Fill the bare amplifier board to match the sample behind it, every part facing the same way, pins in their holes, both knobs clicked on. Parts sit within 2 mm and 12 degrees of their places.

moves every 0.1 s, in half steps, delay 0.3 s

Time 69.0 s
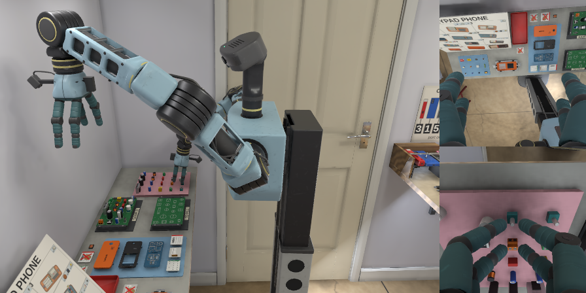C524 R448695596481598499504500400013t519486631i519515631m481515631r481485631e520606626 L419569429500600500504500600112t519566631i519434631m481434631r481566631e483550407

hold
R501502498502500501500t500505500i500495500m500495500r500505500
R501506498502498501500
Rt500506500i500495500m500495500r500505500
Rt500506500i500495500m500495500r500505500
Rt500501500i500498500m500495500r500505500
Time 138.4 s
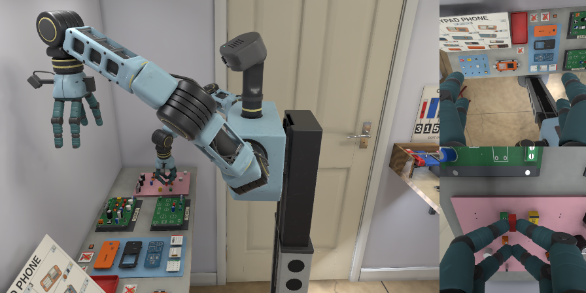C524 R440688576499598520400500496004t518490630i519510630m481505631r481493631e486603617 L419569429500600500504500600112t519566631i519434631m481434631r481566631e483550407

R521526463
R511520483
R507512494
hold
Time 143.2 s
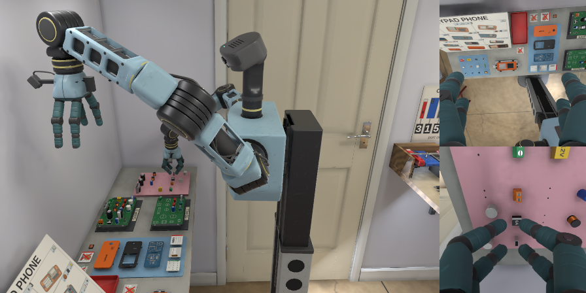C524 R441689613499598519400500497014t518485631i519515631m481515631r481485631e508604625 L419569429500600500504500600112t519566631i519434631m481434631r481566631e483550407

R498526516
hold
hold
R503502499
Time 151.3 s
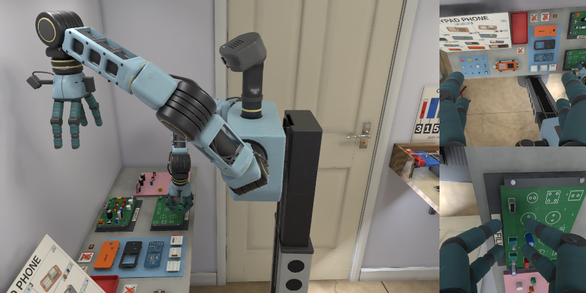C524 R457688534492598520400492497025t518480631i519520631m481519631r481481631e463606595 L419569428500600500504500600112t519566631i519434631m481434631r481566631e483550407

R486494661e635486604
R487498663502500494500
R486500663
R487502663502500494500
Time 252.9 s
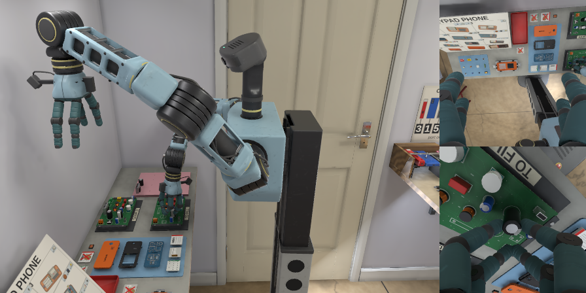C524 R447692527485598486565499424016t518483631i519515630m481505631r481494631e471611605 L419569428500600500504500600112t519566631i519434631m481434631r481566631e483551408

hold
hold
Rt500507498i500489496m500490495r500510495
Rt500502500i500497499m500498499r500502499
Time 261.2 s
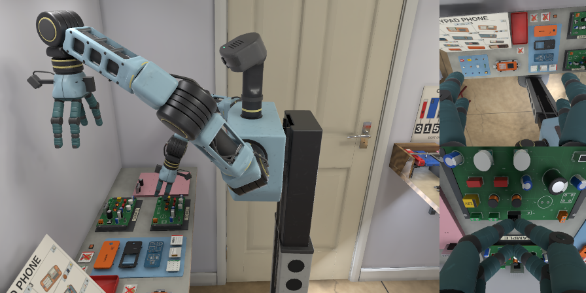C524 R438683536466594500504501400000t518495631i519510632m481506631r481494631e474609608 L419569428500600500504500600112t519566631i519434631m481434631r481566631e483550408

R506536459
R505526483
hold
R502506501t500507497i500487494m500489495r500511495
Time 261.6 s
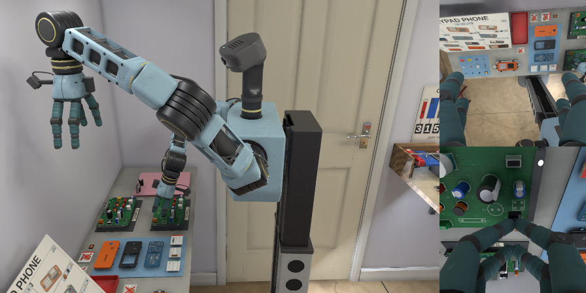C524 R439689521466594499504501400000t518495631i519510632m481505631r481494631e464615594 L419569428500600500504500600112t519566631i519434631m481434631r481566631e483550408

Rt500505498i500491496m500493497r500507497
hold
Rr500507497
hold
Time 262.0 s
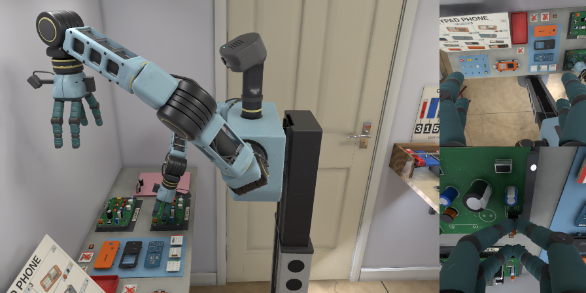C524 R439691520466594499504500400000t518495631i519510632m481506631r481494631e463616593 L419569428500600500504500600112t519566631i519434631m481434631r481566631e483550408

hold
hold
hold
R503500503
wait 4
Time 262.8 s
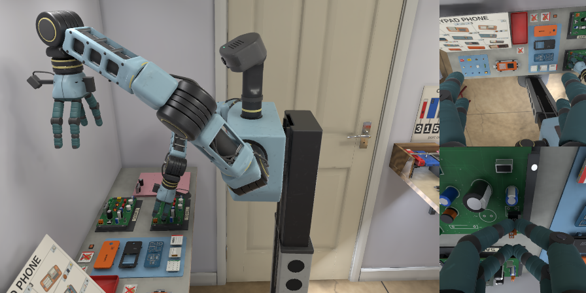C524 R439691520466594499504500400000t518495631i519510631m481506631r481494631e464616594 L419569428500600500504500600112t519566631i519434631m481434631r481566631e483550408

R501500503
R502502505495500502500
hold
R502504505495498502500
hold
R501504503497500501500
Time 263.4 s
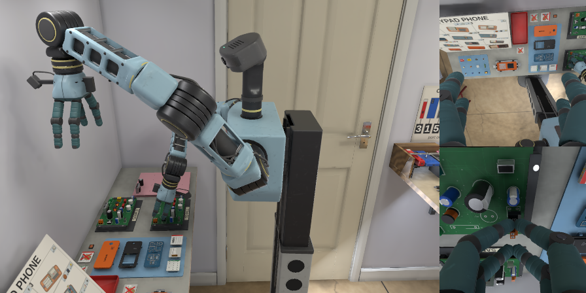C524 R439691521466594498504499400000t518495631i519510631m481506631r481494631e464616595 L419569428500600500504500600112t519566631i519434631m481434631r481566631e483550408

R502504501
R502506501
R502506501
R502506501
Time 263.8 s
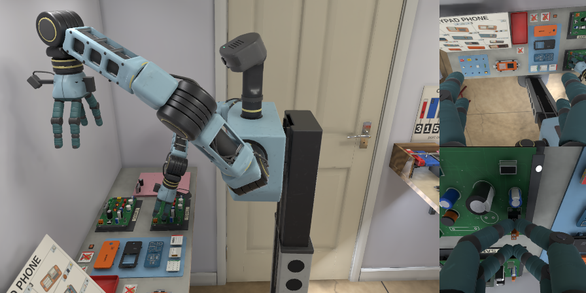C524 R439692521465594496504497400000t518495631i519510631m481506631r481494631e465616596 L419569428500600500504500600112t519566631i519434631m481434631r481566631e483550408

R502506501
R502506501
hold
hold
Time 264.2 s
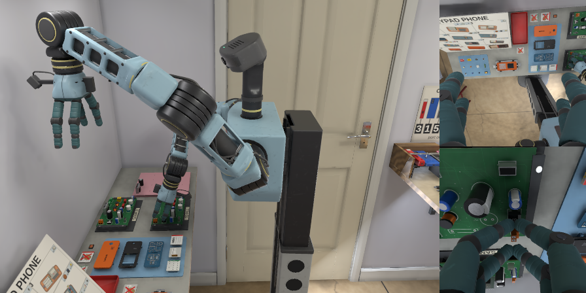C524 R439693521465593496504497400000t518495631i519510631m481506631r481494631e465617596 L419569428500600500504500600112t519566631i519434631m481434631r481566631e483550408

R504502502
hold
hold
R502500501t500506497i500490496m500491496r500509496
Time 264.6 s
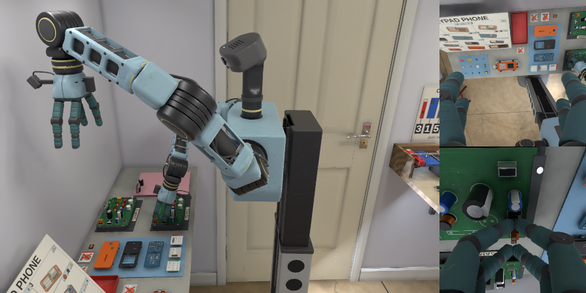C524 R439693521465593495504497400000t518495631i519510631m481506631r481494631e465617596 L419569428500600500504500600112t519566631i519434631m481434631r481566631e483550408

Ri500489495m500490495
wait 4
R502498501m500491496
Rt500500499i500495497m500498498r500502498
Rt500490500i500505499m500509500r500492500
R503496503t500484500i500512500m500515500r500485500
R503492503i500514501
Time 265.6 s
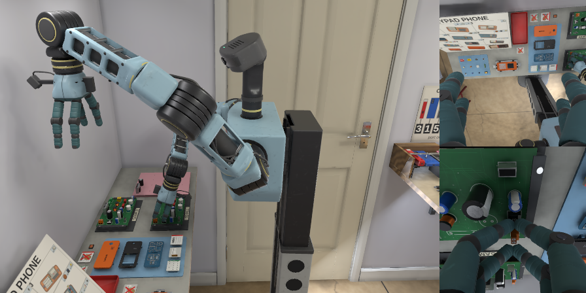C524 R439693521465593495504497400000t518494631i519509631m481506631r481493631e465617596 L419569428500600500504500600112t519566631i519434631m481434631r481566631e483550408

R501486503i500509500m500510500
R497472507500502500500i500504500
R492458520501506498500r500498500
R475452550502514496500
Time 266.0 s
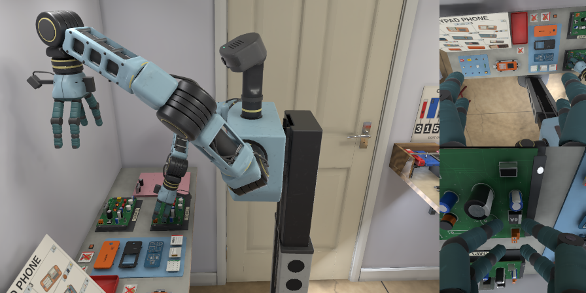C524 R439693522465593495504497400025t518479631i519521631m481520631r481481631e465617596 L419569428500600500504500600112t519566631i519434631m481434631r481566631e483550408

R459458585502522494500
R442470615500530494500
R432484634501534492500
R426492645501536492500
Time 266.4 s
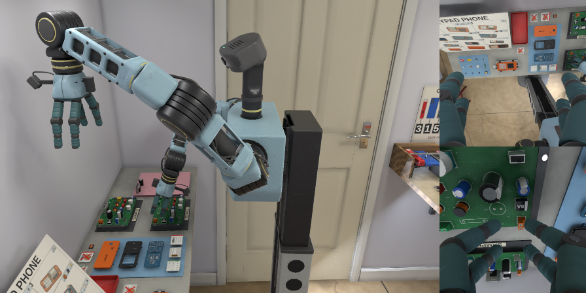C524 R436686527466594498498497400027t518479631i519522631m481522631r481479631e468613601 L419569428500600500504500600112t519566631i519434631m481434631r481566631e483550408

R424498648501538492500e550482546
R426498649499538491500e543482537
R426500649499538491500e533486526
R426498651499538491500e523488518
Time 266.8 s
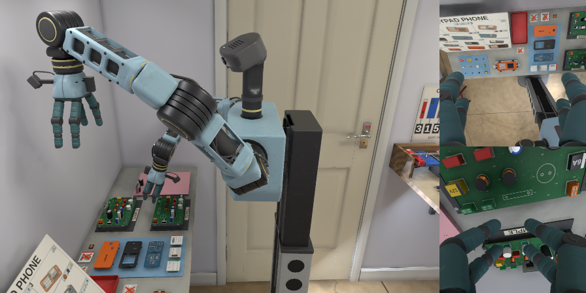C524 R425685549471596504480498402027t518479631i519522631m481522631r481479631e477610610 L419569429500600500504500600112t519566631i519434631m481434631r481566631e483550408

R426500651499538491500
R428498650499540493500
R430498644499538493500
R441500625500534496500
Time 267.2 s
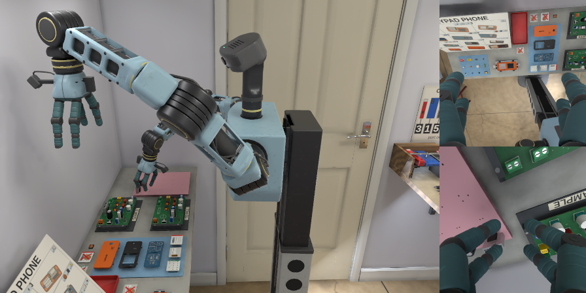C524 R413685572477597508461499408027t518479631i519522631m481522631r481479631e482607614 L419569429500600500504500600112t519566631i519434631m481434631r481566631e483551408

R453504600500528496500
R470516563
R484526534
R495538513502504501500
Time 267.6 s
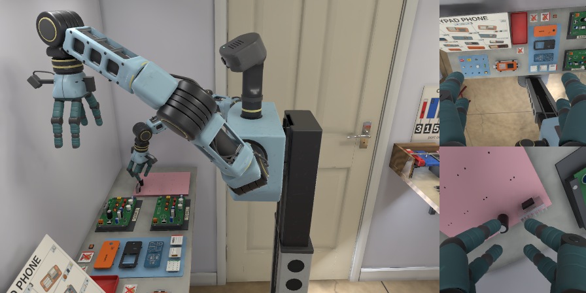C524 R403685592483598511444499417027t518479631i519522631m481522631r481479631e481608613 L419569429500600500504500600112t519566631i519434631m481434631r481566631e483551408

R500542504
R502536501
R501526498
hold
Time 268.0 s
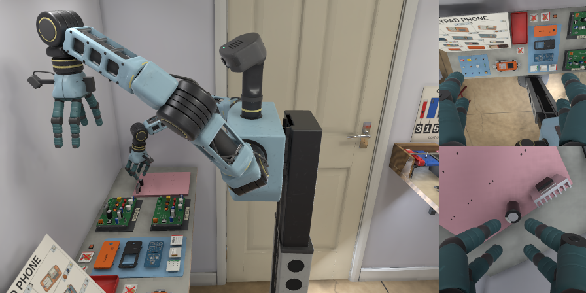C524 R401691597484598512440500420027t518479631i519522631m481522631r481479631e479610612 L419569429500600500504500600112t519566631i519434631m481434631r481566631e483551408

hold
hold
hold
hold
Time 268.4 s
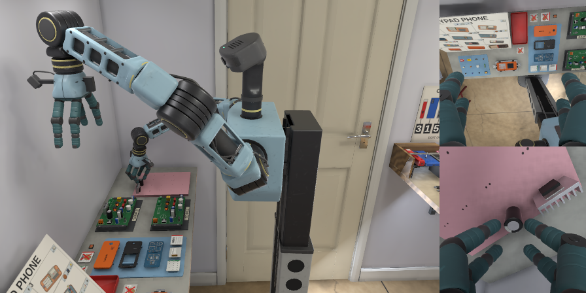C524 R401694597484598512440500420027t518479631i519522631m481522631r481479631e478612611 L419569429500600500504500600112t519566631i519434631m481434631r481566631e483551408

hold
hold
R503498499
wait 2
R503500497t500505500i500495500m500495500r500505500
R503502497500498500500
Ri500495500
Rt500505500i500495500m500495500r500505500
Rt501500500i500501500m500496500r500505500
Rt500499500i500501500m500496500
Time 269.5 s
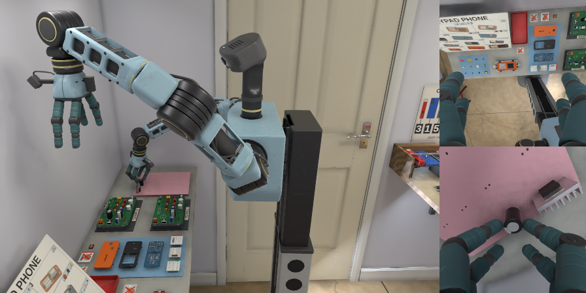C524 R401694597484598512441500419020t518483631i519518631m481518631r481483631e478612611 L419569429500600500504500600112t519566631i519434631m481434631r481566631e483551408

Rm500496500r500505500
Rm500496500r500505500
Rm500496500r500505500
Rm500495500r500505500
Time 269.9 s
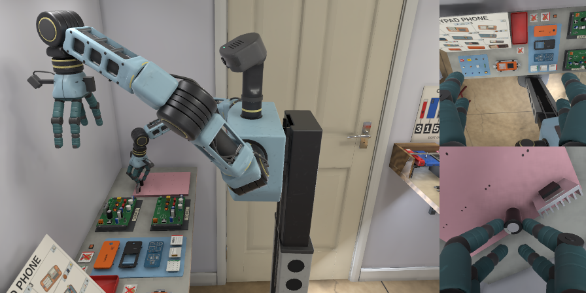C524 R401694597484598512441500419021t519482631i519519631m481514631r481487631e478612611 L419569429500600500504500600112t519566631i519434631m481434631r481566631e483551408

Rr500505500
Rm500495500
Rt500502499i500497499m500499499r500501499
Rt500505498i500492497m500494497r500506497
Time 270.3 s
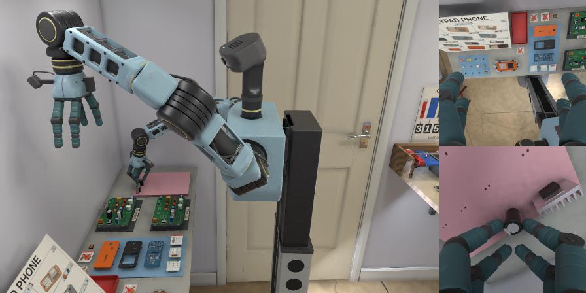C524 R401694597484598512441500419021t518482631i519519631m481509631r481493631e478612611 L419569429500600500504500600112t519566631i519434631m481434631r481566631e483551408

R501494498t500508498i500487496m500490495r500511495
R501488498t500508498m500489495r500511495
R503470499e499484502
R505452493
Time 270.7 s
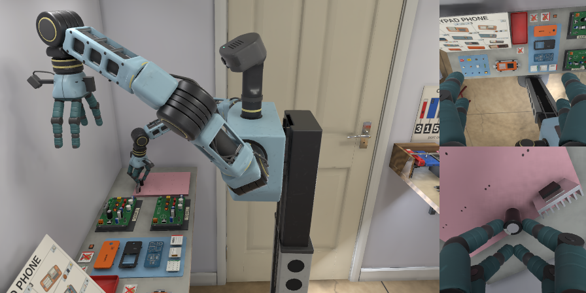C524 R401694597484598512441500419017t518483631i519517631m481507630r481495631e478612611 L419569429500600500504500600112t519566631i519434631m481434631r481566631e483551408

R516432476i500488496
R528424453
R545424421
R561436393
